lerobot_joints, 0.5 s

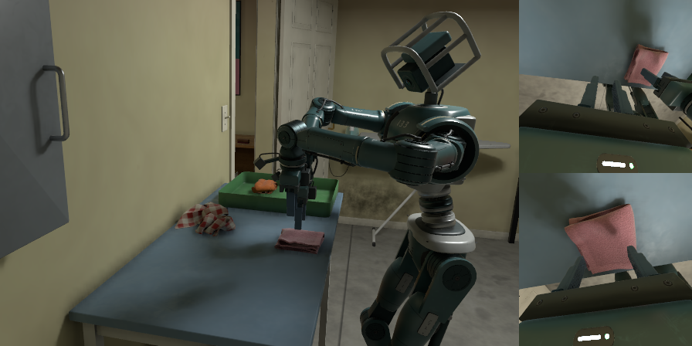R joints 101 -7 -113 78 -73 69 -90, 416 106 78, 0 0 -100, -16 -99 0, 75. L joints 101 63 -94 102 -75 89 -151, 445 290 181, -3 -18 -98, -16 -97 18, 26. Torso joints 460. Base. Camera 459 1408 561, 6 -97 -25, -100 -7 2
{"right_j1.pos": 101.3, "right_j2.pos": -7.4, "right_j3.pos": -112.8, "right_j4.pos": 78.3, "right_j5.pos": -72.9, "right_j6.pos": 69.0, "right_j7.pos": -90.4, "right_grip.pos": 68, "left_j1.pos": 100.7, "left_j2.pos": 63.4, "left_j3.pos": -94.5, "left_j4.pos": 101.8, "left_j5.pos": -75.3, "left_j6.pos": 88.8, "left_j7.pos": -150.7, "left_grip.pos": 24, "t1.pos": 460.1, "forward.pos": 0.0, "left.pos": 0.0, "turn_left.pos": 0.0}

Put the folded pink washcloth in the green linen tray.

{"right_j1.pos": 101.1, "right_j2.pos": -8.0, "right_j3.pos": -112.8, "right_j4.pos": 77.8, "right_j5.pos": -73.1, "right_j6.pos": 68.9, "right_j7.pos": -90.3, "right_grip.pos": 68, "left_j1.pos": 100.8, "left_j2.pos": 63.5, "left_j3.pos": -94.4, "left_j4.pos": 101.8, "left_j5.pos": -75.6, "left_j6.pos": 89.1, "left_j7.pos": -150.8, "left_grip.pos": 24, "t1.pos": 460.2, "forward.pos": 0.0, "left.pos": 0.0, "turn_left.pos": 0.0}
